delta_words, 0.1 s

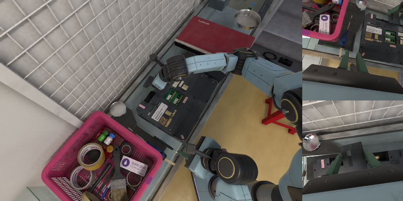R -21 662 405, -44 87 24, 49 0 87, 69. L 85 606 91, -47 82 34, 58 -1 82, 22. Camera 734, -4 90 43, 100 5 0

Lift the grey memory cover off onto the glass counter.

R left 35 down 4 away 23 cw 4 close 4 L right 0
